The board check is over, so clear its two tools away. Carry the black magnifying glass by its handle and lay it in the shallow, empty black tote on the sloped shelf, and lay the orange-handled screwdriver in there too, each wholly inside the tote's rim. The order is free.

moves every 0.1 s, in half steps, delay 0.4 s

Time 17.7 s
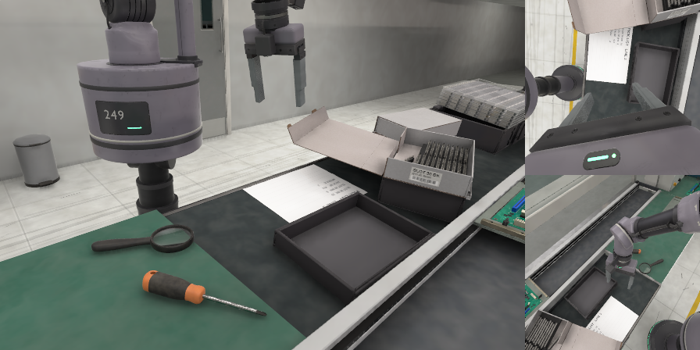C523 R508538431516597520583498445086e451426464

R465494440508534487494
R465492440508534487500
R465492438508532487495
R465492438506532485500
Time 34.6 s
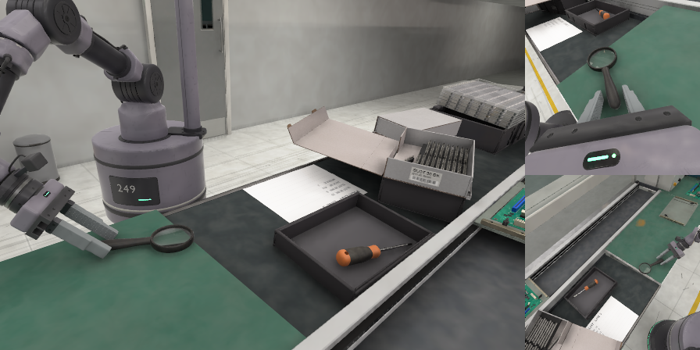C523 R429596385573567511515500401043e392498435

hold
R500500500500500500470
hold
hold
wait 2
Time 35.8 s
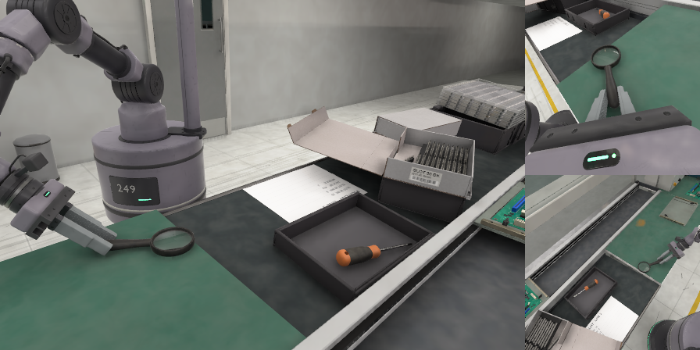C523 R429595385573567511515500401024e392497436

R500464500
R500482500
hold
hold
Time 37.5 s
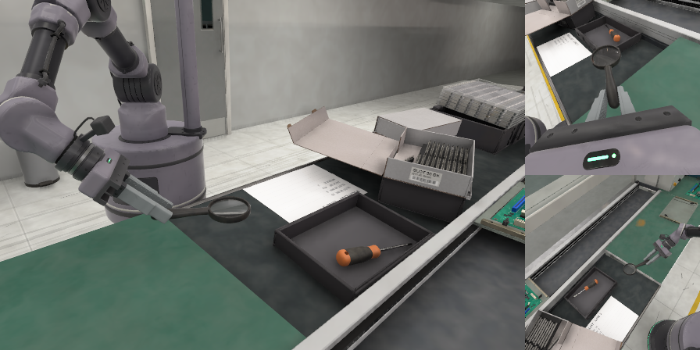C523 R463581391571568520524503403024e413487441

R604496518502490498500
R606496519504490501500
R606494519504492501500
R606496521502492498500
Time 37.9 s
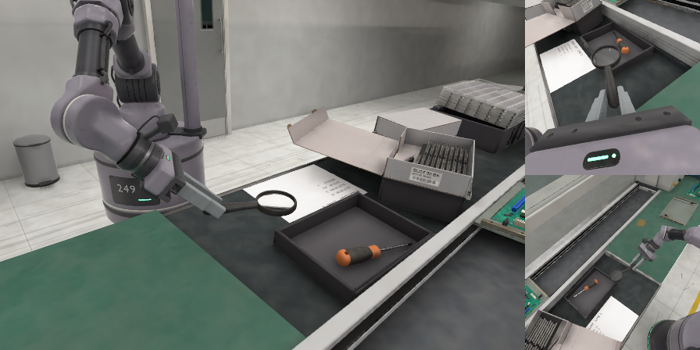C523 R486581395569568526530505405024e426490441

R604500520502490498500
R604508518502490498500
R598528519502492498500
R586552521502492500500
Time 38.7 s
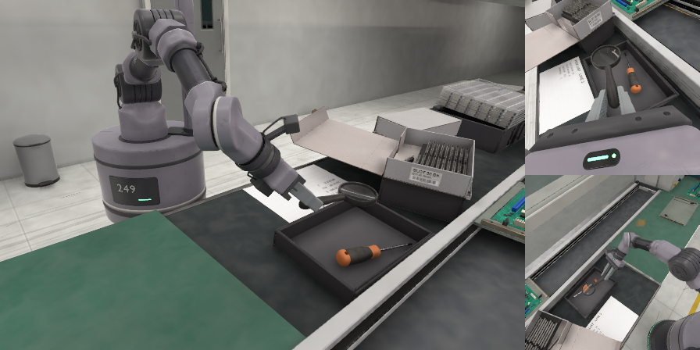C523 R532584404561569539545511411024e452512440

R497556504
R497538504
R498518502
hold
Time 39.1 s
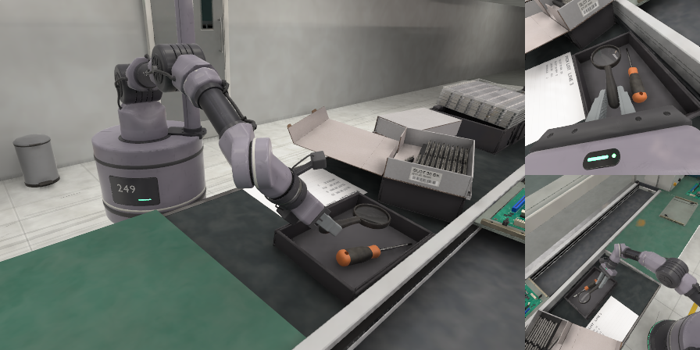C523 R539602407561568541546511412024e456524439

hold
R500500500
R500500500500500500515
hold
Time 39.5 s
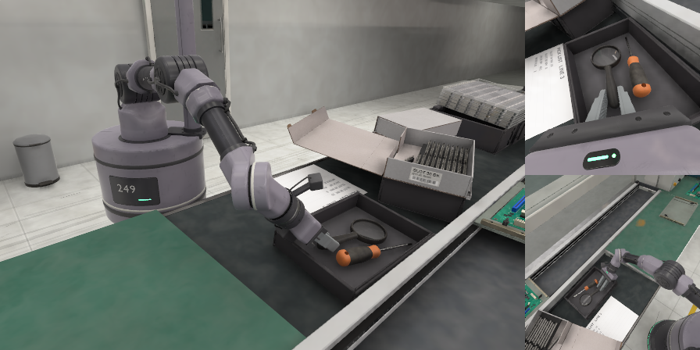C523 R538609408561568540546511412024e456527439

hold
hold
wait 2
R500498500
R498484498
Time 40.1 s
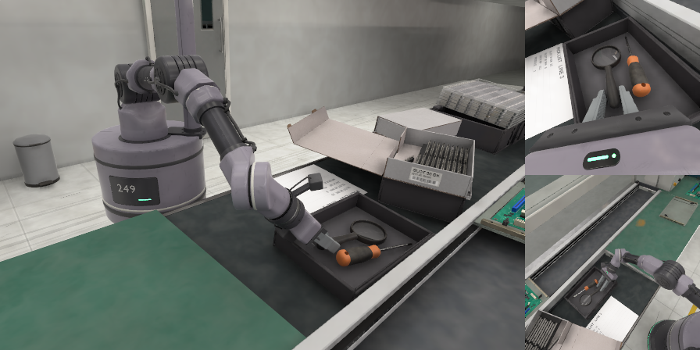C523 R538609408561569540546511412039e456527439

R497464495
R491438491
R483416489502498500511
R473404490
R467398489500500500534
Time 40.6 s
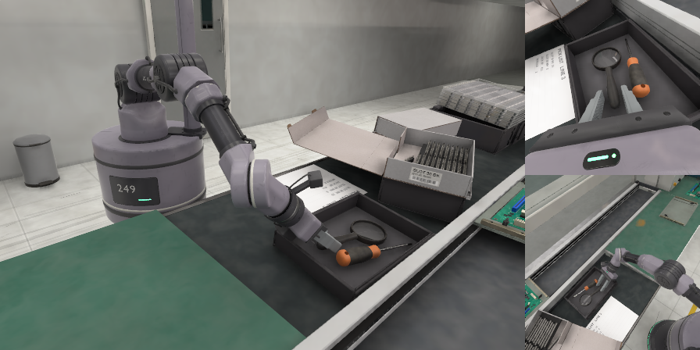C523 R538605407561568540546510412039e456524439

R465402490
R467412493502498500540
R475434494502498500523
R482456497
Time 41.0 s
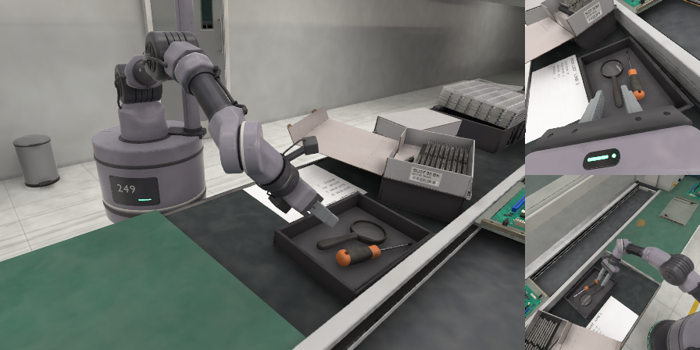C523 R533585405561568540546510412045e451511441

R492478499
R498494500
hold
hold
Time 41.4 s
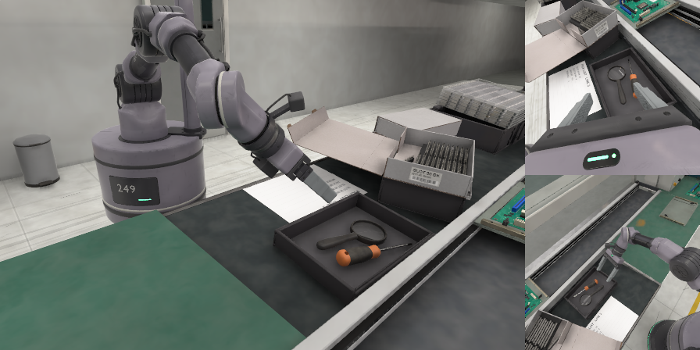C523 R527570403561568540546511412090e446502442

hold
hold
hold
hold
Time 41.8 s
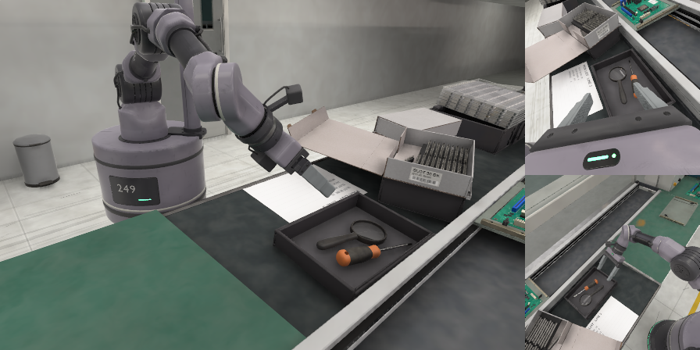C523 R527569403561568541547511412090e446502442

hold
hold
hold
hold
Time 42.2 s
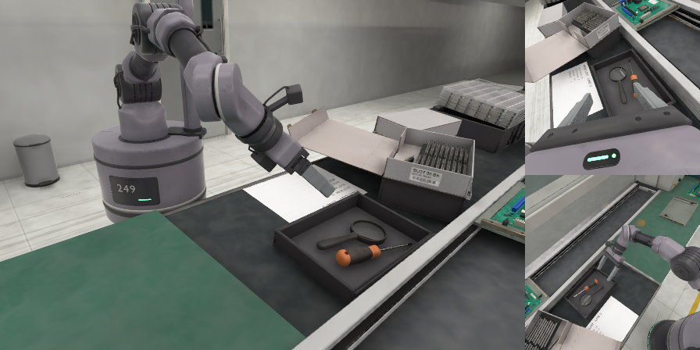C523 R527569403561568541547511412090e446502442

hold
hold
hold
hold
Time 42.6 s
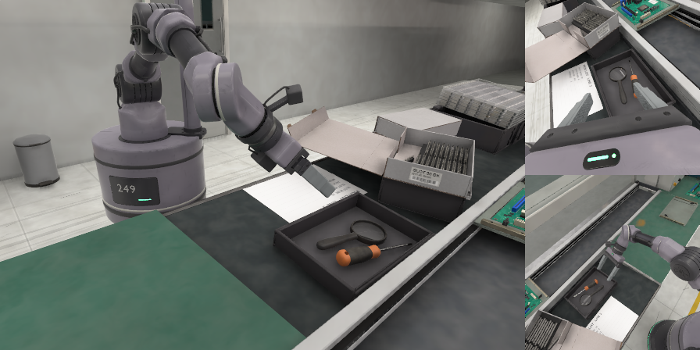C523 R527569403561568541547511412090e446502442

done
